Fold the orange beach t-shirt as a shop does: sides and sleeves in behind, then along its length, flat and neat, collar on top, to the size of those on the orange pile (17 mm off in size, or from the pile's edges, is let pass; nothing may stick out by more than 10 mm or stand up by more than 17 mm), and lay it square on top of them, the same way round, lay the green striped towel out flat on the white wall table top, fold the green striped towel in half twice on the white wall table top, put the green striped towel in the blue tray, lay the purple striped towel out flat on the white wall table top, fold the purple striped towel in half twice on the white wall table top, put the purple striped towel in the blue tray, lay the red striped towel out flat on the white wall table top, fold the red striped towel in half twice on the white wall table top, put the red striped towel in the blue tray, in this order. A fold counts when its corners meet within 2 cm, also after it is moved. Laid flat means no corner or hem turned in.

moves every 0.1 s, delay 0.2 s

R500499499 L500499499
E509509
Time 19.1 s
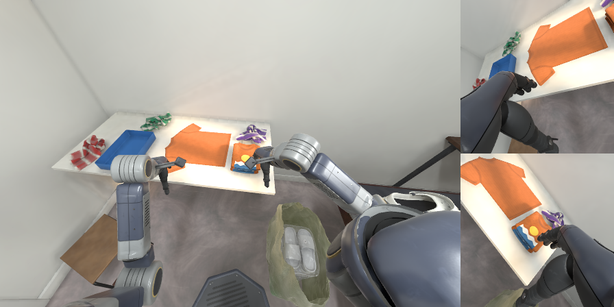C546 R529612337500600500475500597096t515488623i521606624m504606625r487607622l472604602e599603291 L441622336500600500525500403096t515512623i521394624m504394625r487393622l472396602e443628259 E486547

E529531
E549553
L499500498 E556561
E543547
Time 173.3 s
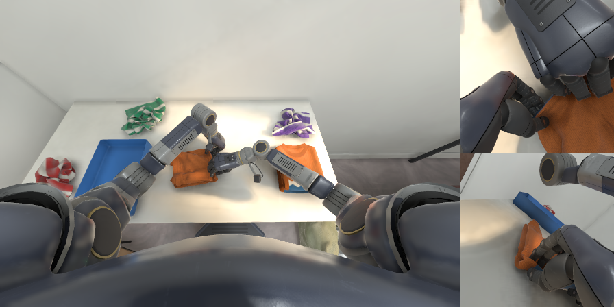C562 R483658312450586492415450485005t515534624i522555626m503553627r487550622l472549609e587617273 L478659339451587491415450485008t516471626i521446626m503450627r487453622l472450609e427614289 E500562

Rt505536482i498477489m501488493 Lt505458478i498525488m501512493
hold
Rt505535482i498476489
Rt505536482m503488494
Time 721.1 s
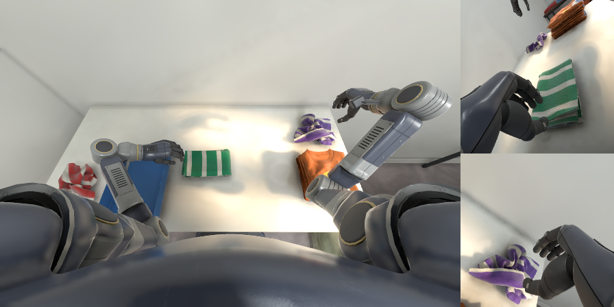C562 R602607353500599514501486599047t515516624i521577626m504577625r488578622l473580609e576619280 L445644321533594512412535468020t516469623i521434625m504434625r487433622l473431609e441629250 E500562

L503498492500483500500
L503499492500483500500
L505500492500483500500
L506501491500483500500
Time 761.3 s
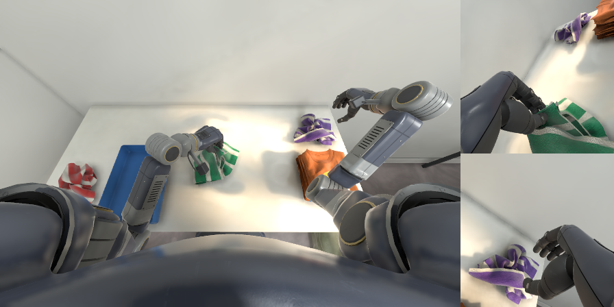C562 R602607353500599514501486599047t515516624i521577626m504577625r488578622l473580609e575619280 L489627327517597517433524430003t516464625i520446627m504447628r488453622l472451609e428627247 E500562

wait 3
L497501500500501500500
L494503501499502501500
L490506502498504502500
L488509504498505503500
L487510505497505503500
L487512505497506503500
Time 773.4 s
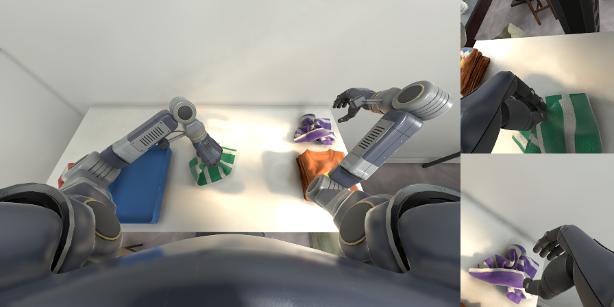C562 R602607352500599514501486599047t515516624i521577626m504577625r488578622l473580609e576619280 L479637315489599510426485566000t516461625i522447626m504448626r487453621l472451609e406600289 E500562

L498497499499496499500
hold
hold
hold
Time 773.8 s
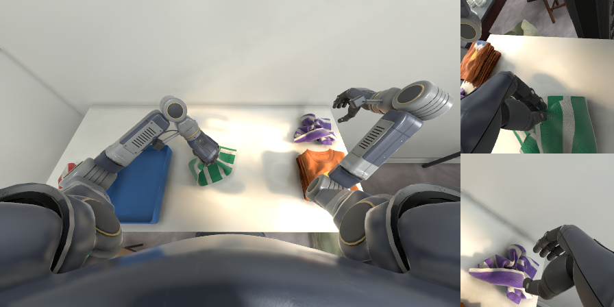C562 R602607352500599514501486599047t515516624i521577626m504577625r488578622l473580609e576619280 L477634315492599506419490557000t516461625i522447626m504448626r487453621l472451609e404601286 E500562

hold
R494499498500498500500t500502500i500499500r500495500l500495500 L497499499500497500500
R487500498499496500500t500507500i500496500m500498500 L495498499499494499500
R479500497499494500500t500503500m500497500r500497500l500498500 L492496499499491498500
R474500497500493500500t500504500m500498500r500499500l500499500 L490495500499488497500
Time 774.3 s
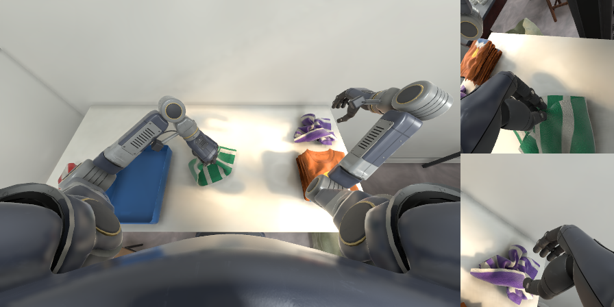C562 R600607352499599514499486599045t515517624i521577626m504577625r488575622l473577609e575619280 L476634315492599506417490555000t515461625i522447626m504447626r487453621l472451609e403602285 E500562

R470502496500492500500t500510498i500494499m500496499 L488494500498486496500e492504481
R467504496500490500500t500502500i500498500m500499500 L487494499498485496500e492504478
R466504496500489500500t500506499i500495499m500497500 L486495499498484496500
R466505495499489500500t500495501i500502500m500499500 L487496499499484496500t502479492
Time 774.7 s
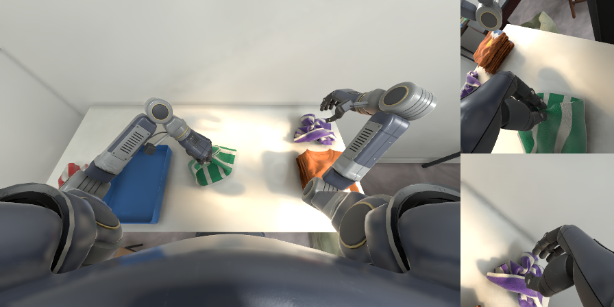C562 R589608351498599513488486598032t515526623i521571625m504573625r488573622l473575609e573620279 L472632315496600502408496538000t515461625i522447626m504447626r487453621l472451609e401604278 E500562

R467506495499489500500 L488496499499484496500
R467506496500489500500 L489496499499485496500
R467506496500488500500 L488497499500485496500
R468507495499488500500 L488498499500484496500
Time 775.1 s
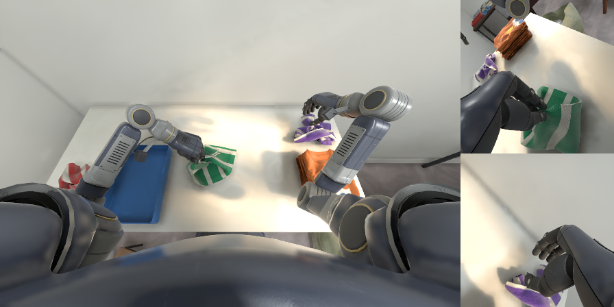C562 R574611350496599512471487595035t515522624i521572625m504572625r488573622l473575609e569622276 L467631315502600500401502515000t515461625i522447626m504447626r487453621l472451609e399608266 E500562

R468509495499487500500 L489499499500484496500
R467510495500486500500 L489499500500484496500e507509474
R467512495500486500500 L489499500501485495500e508509474
R468514494499486500500 L489499500501485495500
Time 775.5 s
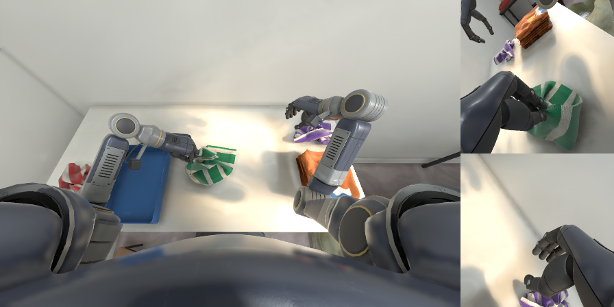C562 R559615348495599510453489588036t515521624i521572625m504572625r488573622l473575609e565624274 L462630315509600501401509491000t515461625i523448626m503447626r487453621l472451609e402613255 E500562

R468515494499485500500 L490499500501484496500
R468515495499485500500 L490500500501484496500
R469516495500486500500 L491500500502485496500
R471516495500486500500 L492499500502485496500e518507478
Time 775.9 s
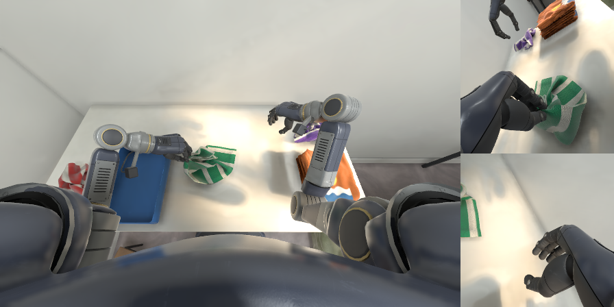C562 R545621346493599508435490575036t515521624i521572625m504572625r488573622l473575609e563626271 L458630316515599505407516468000t515461625i523448626m503447626r487453621l472451609e407617243 E500562

R477514495500489499500 L493499501502488497500e497494479
R483510497500492499500 L495499501502491498500e471476480
R485508497500494500500 L497499500502492498500e447455481
R485509497500493500500 L497500499501491498500e438438484
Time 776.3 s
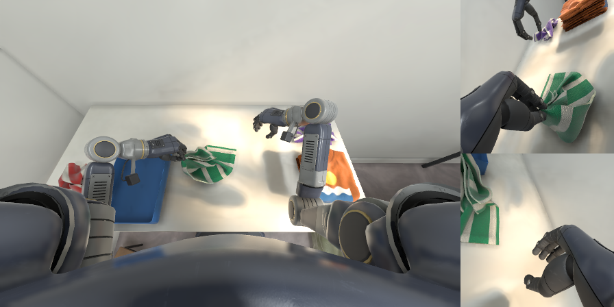C562 R533627344493600506422491562036t515521624i521572625m504572625r488573622l473575609e560627269 L454630317519597512416522451000t515461625i523448626m503447626r487453621l472451609e412618233 E500562

R480513496499491500500 L495501499501488497500e450437486
R476517496499489500500 L494501500503485496500e465442488
R476519496500489499500 L494500500504484497500e475449491
R477520496500489499500 L494500500504484497500e483458495
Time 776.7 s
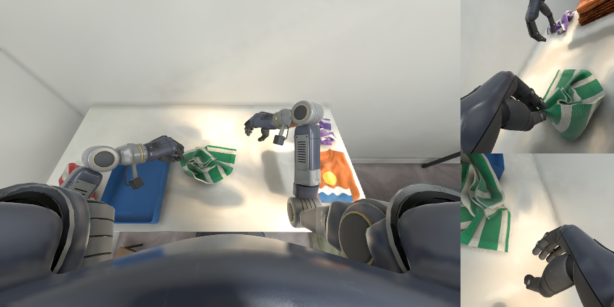C562 R525633343493600504415492552036t515521624i521572625m504572625r488573622l473575609e560627268 L452630317520597516426526438000t515461625i523448626m503447626r487453621l472451609e390595226 E500562

R477521496500490499500 L495501501504484497500e489469497
R478520496500490499500 L496501502504484498500e493479499
R482517497500492500500 L498500501503487498500e496487500
R486514497500494500500 L499500500502490498500e498493501
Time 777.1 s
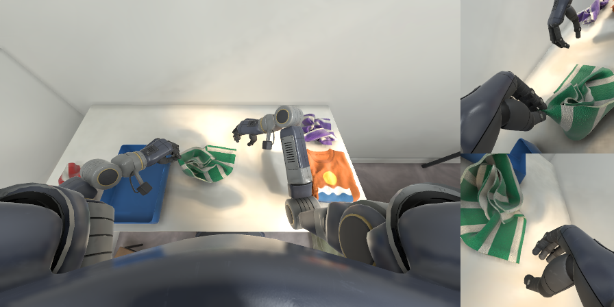C562 R515642342494600502407494537036t515521624i521572625m504572625r488573622l473575609e559627268 L449631318519595526444532424000t514461625i523448626m503447626r487453621l472451609e381576223 E500562

R489512497500495500500 L499501500502491499500e499497501
R491510498500496500500 L500500500502492499500e499499501
R494507498500497500500 L500499501502494499500e499500501
hold
